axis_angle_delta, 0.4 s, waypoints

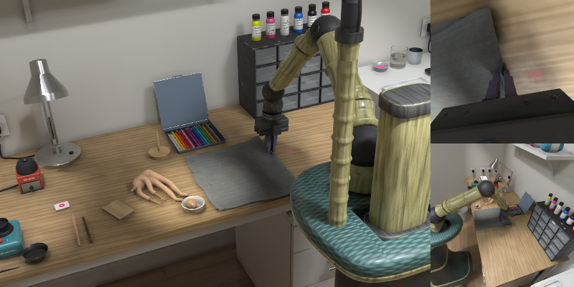R 561 32 19, 0 6 -100, 1 -100 -6, 10. Camera -996 782 1050, 82 -29 -50, -36 -93 -6

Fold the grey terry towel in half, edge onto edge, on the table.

position: -0.1 -0.2 0.0; rotation: 0.02 -0.76 0.65 0.1; gripper: 0.7
